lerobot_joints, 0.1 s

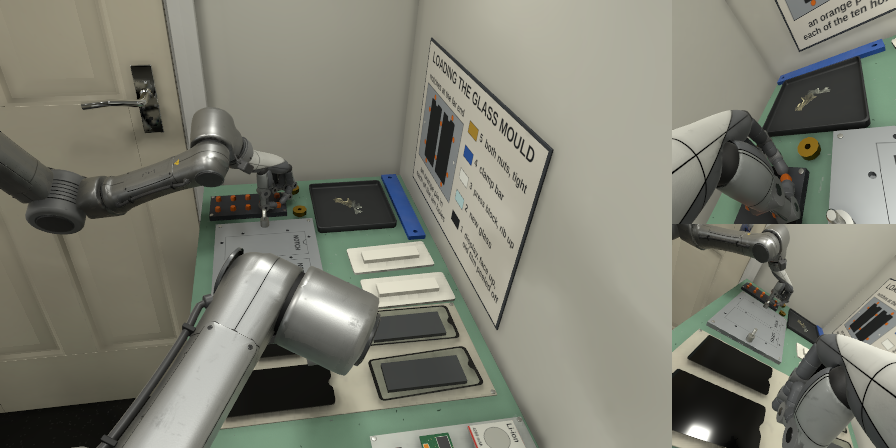R joints 54 44 -52 102 85 -56 -23, 638 -58 91, 2 12 -99, 17 98 12, 0, tips 22 47 87, 19 51 134, 7 47 80, -11 44 72. L joints 12 24 -5 107 0 -85 48, 611 418 4, 8 -3 -100, -82 -58 -5, 0, tips 18 -38 122, 19 -63 124, 7 -47 73, -11 -45 64. Torso joints 722. Base. Camera 581 -498 611, 14 80 -58, 99 -15 2
{"right_j1.pos": 54.1, "right_j2.pos": 43.8, "right_j3.pos": -52.5, "right_j4.pos": 101.6, "right_j5.pos": 85.4, "right_j6.pos": -56.3, "right_j7.pos": -23.2, "right_grip.pos": 0, "right_thumb_x.pos": 22.4, "right_thumb_y.pos": 47.3, "right_thumb_z.pos": 86.7, "right_index_x.pos": 19.1, "right_index_y.pos": 50.8, "right_index_z.pos": 134.3, "right_middle_x.pos": 6.6, "right_middle_y.pos": 46.9, "right_middle_z.pos": 80.4, "right_ring_x.pos": -10.8, "right_ring_y.pos": 43.7, "right_ring_z.pos": 71.6, "left_j1.pos": 12.1, "left_j2.pos": 24.2, "left_j3.pos": -5.1, "left_j4.pos": 107.0, "left_j5.pos": -0.2, "left_j6.pos": -85.0, "left_j7.pos": 47.9, "left_grip.pos": 0, "left_thumb_x.pos": 17.7, "left_thumb_y.pos": -38.3, "left_thumb_z.pos": 122.1, "left_index_x.pos": 18.7, "left_index_y.pos": -62.8, "left_index_z.pos": 123.8, "left_middle_x.pos": 7.3, "left_middle_y.pos": -47.1, "left_middle_z.pos": 72.5, "left_ring_x.pos": -11.1, "left_ring_y.pos": -44.5, "left_ring_z.pos": 64.4, "t1.pos": 721.8, "forward.pos": 0.0, "left.pos": 0.0, "turn_left.pos": 0.0}

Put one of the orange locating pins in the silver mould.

{"right_j1.pos": 54.0, "right_j2.pos": 43.8, "right_j3.pos": -52.5, "right_j4.pos": 101.7, "right_j5.pos": 85.4, "right_j6.pos": -56.3, "right_j7.pos": -23.2, "right_grip.pos": 0, "right_thumb_x.pos": 22.6, "right_thumb_y.pos": 47.9, "right_thumb_z.pos": 86.9, "right_index_x.pos": 19.0, "right_index_y.pos": 51.8, "right_index_z.pos": 134.9, "right_middle_x.pos": 6.5, "right_middle_y.pos": 46.7, "right_middle_z.pos": 80.4, "right_ring_x.pos": -10.8, "right_ring_y.pos": 43.3, "right_ring_z.pos": 71.7, "left_j1.pos": 12.3, "left_j2.pos": 24.3, "left_j3.pos": -5.1, "left_j4.pos": 107.4, "left_j5.pos": -0.2, "left_j6.pos": -85.5, "left_j7.pos": 47.8, "left_grip.pos": 0, "left_thumb_x.pos": 17.7, "left_thumb_y.pos": -40.3, "left_thumb_z.pos": 121.6, "left_index_x.pos": 18.9, "left_index_y.pos": -60.3, "left_index_z.pos": 123.0, "left_middle_x.pos": 7.2, "left_middle_y.pos": -47.1, "left_middle_z.pos": 72.8, "left_ring_x.pos": -11.1, "left_ring_y.pos": -44.5, "left_ring_z.pos": 65.4, "t1.pos": 721.9, "forward.pos": 0.0, "left.pos": 0.1, "turn_left.pos": 0.0}
